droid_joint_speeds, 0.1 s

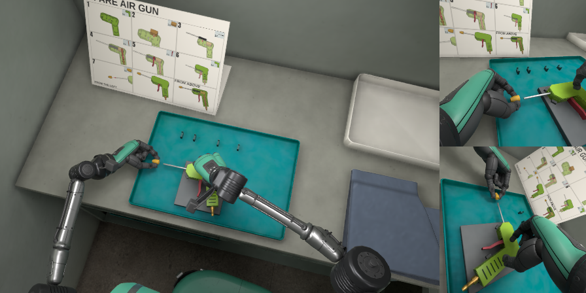R joints 65 0 -83 79 44 -58 29, 431 216 72, 0 -1 -100, 60 80 0, 19, tips 15 20 124, 16 66 124, 6 43 73, -10 40 65, -21 39 59. L joints -12 42 18 90 92 -55 -6, 437 386 39, 10 -69 -72, -99 -14 0, 1, tips 16 -37 124, 16 -60 125, 7 -45 62, -10 -43 56, -22 -42 51. Torso joints 328. Camera 159 75 1087, 35 12 -93, 33 -94 0

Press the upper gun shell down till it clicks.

[-0.02, 0.00, -0.01, -0.03, -0.01, 0.03, -0.01, 0.77, 0.000, 0.000, 0.000, 0.000, 0.000, 0.000, 0.000, 0.000, 0.000, 0.000, 0.000, 0.000, 0.000, 0.000, 0.000, 0.00, 0.00, 0.00, 0.00, 0.00, 0.00, 0.00, 1.00, 0.000, 0.000, 0.000, 0.000, 0.000, 0.000, 0.000, 0.000, 0.000, 0.000, 0.000, 0.000, 0.000, 0.000, 0.000, 0.000]
